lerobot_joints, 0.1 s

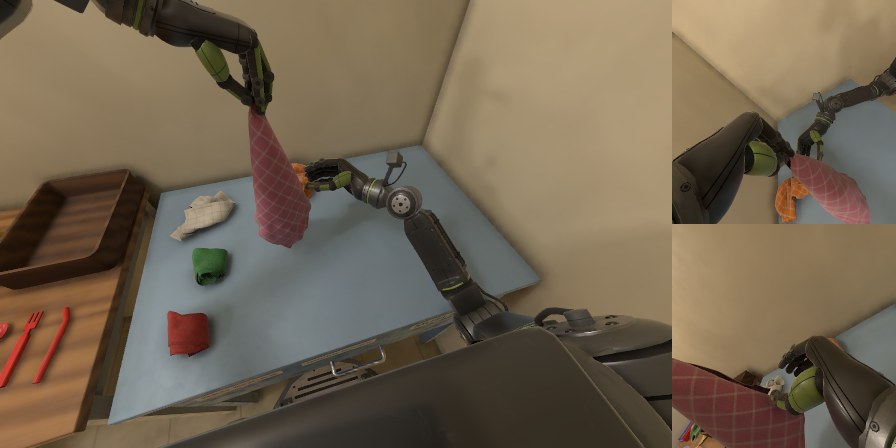R joints 14 22 -11 111 65 -41 54, 518 -72 1007, 15 98 -10, 99 -15 0, 35, tips 14 22 124, 21 72 126, 4 72 125, -12 73 122, -28 75 109. L joints 108 31 -78 85 122 -66 -21, 477 3 1203, 3 -20 -98, -18 96 -21, 0, tips 10 -46 123, 21 -47 125, 4 -53 127, -12 -47 122, -28 -48 109. Torso joints 412. Base. Head -15 52. Camera 95 -20 1373, 59 -16 -79, -26 -97 0
{"right_j1.pos": 14.2, "right_j2.pos": 21.7, "right_j3.pos": -11.4, "right_j4.pos": 111.3, "right_j5.pos": 65.1, "right_j6.pos": -40.6, "right_j7.pos": 53.9, "right_grip.pos": 36, "right_thumb_x.pos": 14.5, "right_thumb_y.pos": 22.3, "right_thumb_z.pos": 124.2, "right_index_x.pos": 21.0, "right_index_y.pos": 71.8, "right_index_z.pos": 125.7, "right_middle_x.pos": 3.8, "right_middle_y.pos": 71.9, "right_middle_z.pos": 125.3, "right_ring_x.pos": -12.4, "right_ring_y.pos": 72.6, "right_ring_z.pos": 121.7, "right_little_x.pos": -27.7, "right_little_y.pos": 74.7, "right_little_z.pos": 109.1, "left_j1.pos": 107.8, "left_j2.pos": 31.1, "left_j3.pos": -78.1, "left_j4.pos": 85.2, "left_j5.pos": 121.9, "left_j6.pos": -65.8, "left_j7.pos": -21.5, "left_grip.pos": 0, "left_thumb_x.pos": 9.8, "left_thumb_y.pos": -45.9, "left_thumb_z.pos": 122.6, "left_index_x.pos": 21.4, "left_index_y.pos": -47.5, "left_index_z.pos": 124.7, "left_middle_x.pos": 4.2, "left_middle_y.pos": -53.1, "left_middle_z.pos": 127.3, "left_ring_x.pos": -12.3, "left_ring_y.pos": -46.8, "left_ring_z.pos": 121.7, "left_little_x.pos": -27.9, "left_little_y.pos": -48.4, "left_little_z.pos": 109.2, "t1.pos": 411.6, "forward.pos": 0.0, "left.pos": 0.0, "turn_left.pos": 0.0, "pan.pos": -15.1, "tilt.pos": 52.1}

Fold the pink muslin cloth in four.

{"right_j1.pos": 18.8, "right_j2.pos": 23.3, "right_j3.pos": -13.6, "right_j4.pos": 106.1, "right_j5.pos": 73.6, "right_j6.pos": -42.6, "right_j7.pos": 47.8, "right_grip.pos": 37, "right_thumb_x.pos": 14.6, "right_thumb_y.pos": 22.0, "right_thumb_z.pos": 124.2, "right_index_x.pos": 21.0, "right_index_y.pos": 72.4, "right_index_z.pos": 125.2, "right_middle_x.pos": 3.8, "right_middle_y.pos": 71.7, "right_middle_z.pos": 125.2, "right_ring_x.pos": -12.4, "right_ring_y.pos": 72.5, "right_ring_z.pos": 121.7, "right_little_x.pos": -27.6, "right_little_y.pos": 74.9, "right_little_z.pos": 109.1, "left_j1.pos": 107.8, "left_j2.pos": 31.1, "left_j3.pos": -78.1, "left_j4.pos": 85.3, "left_j5.pos": 121.8, "left_j6.pos": -65.8, "left_j7.pos": -21.4, "left_grip.pos": 0, "left_thumb_x.pos": 21.0, "left_thumb_y.pos": -83.8, "left_thumb_z.pos": 98.2, "left_index_x.pos": 18.0, "left_index_y.pos": -23.6, "left_index_z.pos": 111.4, "left_middle_x.pos": 4.9, "left_middle_y.pos": -35.2, "left_middle_z.pos": 117.4, "left_ring_x.pos": -12.9, "left_ring_y.pos": -47.2, "left_ring_z.pos": 122.0, "left_little_x.pos": -27.8, "left_little_y.pos": -48.4, "left_little_z.pos": 109.2, "t1.pos": 411.6, "forward.pos": 0.0, "left.pos": 0.0, "turn_left.pos": 0.0, "pan.pos": -15.2, "tilt.pos": 52.1}
